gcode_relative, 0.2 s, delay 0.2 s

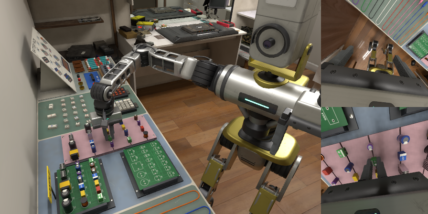R 361 -445 17, -1 0 -100, 91 -42 0, 13. L 361 180 327, 0 0 -100, 0 -100 0, 110. Base. Camera 742 162 639, -62 -54 -57, -66 75 0

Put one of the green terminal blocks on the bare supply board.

T1 G91 G1 X-0.7 Y11.4 Z23.9 A0.0 B0.0 C0.0 S0.0
